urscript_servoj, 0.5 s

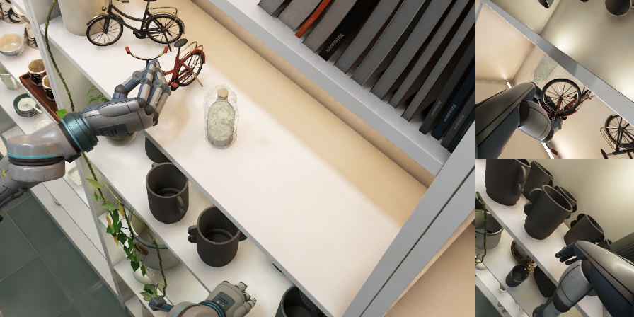R joints 159 52 71 116 77 106 -153, 409 -123 40, 0 0 -100, 100 0 0, 93, tips 15 -10 122, 21 103 119, 4 105 123, -13 105 119, -28 101 98. L joints 146 30 104 66 -87 -65 -49, 529 122 467, 92 31 24, -32 95 2, 1, tips 15 -41 120, 21 -60 122, 4 -54 121, -12 -55 120, -28 -57 107. Torso joints 841. Camera 95 -308 1098, 50 29 -82, 58 -81 7
servoj([2.7776, 0.9074, 1.2342, 2.0332, 1.3365, 1.8513, -2.6675]) # right
rq_move(0) # right
set_thumb([0.015, -0.010, 0.122]) # right
set_index([0.021, 0.103, 0.119]) # right
set_middle([0.004, 0.105, 0.123]) # right
set_ring([-0.013, 0.105, 0.119]) # right
set_little([-0.028, 0.101, 0.098]) # right
servoj([2.5453, 0.5223, 1.8121, 1.1480, -1.5129, -1.1258, -0.8533]) # left
rq_move(253) # left
set_thumb([0.015, -0.041, 0.120]) # left
set_index([0.021, -0.060, 0.122]) # left
set_middle([0.004, -0.054, 0.121]) # left
set_ring([-0.012, -0.055, 0.120]) # left
set_little([-0.028, -0.057, 0.107]) # left
set_torso([0.841])

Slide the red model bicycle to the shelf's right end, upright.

servoj([2.7761, 0.9076, 1.2342, 2.0361, 1.3358, 1.8494, -2.6642]) # right
servoj([2.6113, 0.5461, 1.8385, 1.2499, -1.4964, -1.1856, -0.8156]) # left
rq_move(255) # left
set_thumb([0.015, -0.054, 0.115]) # left
set_index([0.020, -0.048, 0.119]) # left
set_middle([0.004, -0.050, 0.120]) # left
set_ring([-0.012, -0.054, 0.120]) # left
set_little([-0.028, -0.056, 0.108]) # left
set_torso([0.842])
